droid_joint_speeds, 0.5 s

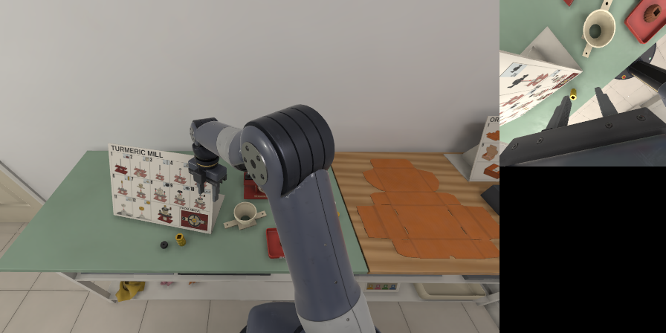R joints -38 42 71 10 72 61, 432 342 219, -16 7 -98, -43 -90 1, 48. Torso joints 573. Base. Camera 22 163 781, 70 7 -71, 11 -99 0

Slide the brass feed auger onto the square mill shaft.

[-0.51, 0.27, 0.01, -0.24, -0.40, -0.14, 0.57, 0.000, 0.000, 0.000, 0.000]
